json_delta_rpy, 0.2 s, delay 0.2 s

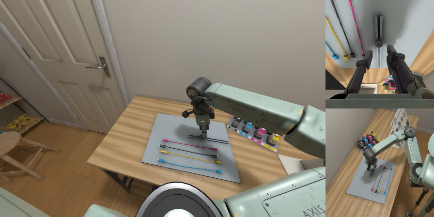R 606 -65 74, 5 -31 -95, 99 13 1, 34. Base. Head 19 43. Camera 235 27 524, 69 24 -68, 33 -95 0

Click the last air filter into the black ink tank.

{"arm": {"position": {"x": -0.5, "y": 0.5, "z": -0.2}, "rotation": {"roll": 0.1, "pitch": 0.4, "yaw": -0.1}}}
